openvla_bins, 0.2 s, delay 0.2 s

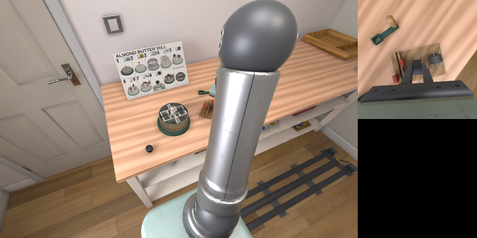R 210 -78 780, 16 38 91, 88 36 -30, 23. Camera 628, 0 -64 -77

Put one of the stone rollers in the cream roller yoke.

98 124 108 128 115 112 0
